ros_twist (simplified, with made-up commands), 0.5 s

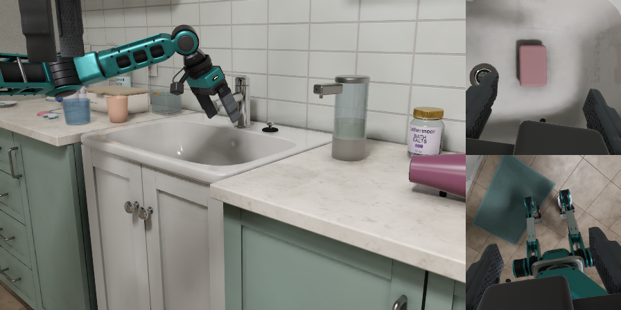R 347 1 1126, 0 0 -100, 0 -100 0, 94. L 543 588 940, 41 23 -88, 57 -82 4, 94. Camera 536 -560 1145, 3 96 -26, 100 -3 -1

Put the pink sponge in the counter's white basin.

finished: true
